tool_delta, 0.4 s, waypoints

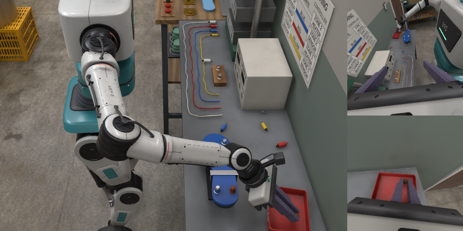R 329 904 566, 67 72 -19, -26 0 -96, 14. L 24 594 1314, 24 66 -72, -97 12 -22, 128. Base. Camera 956, 0 69 73, 100 0 0

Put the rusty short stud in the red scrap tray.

R482500517500500500520
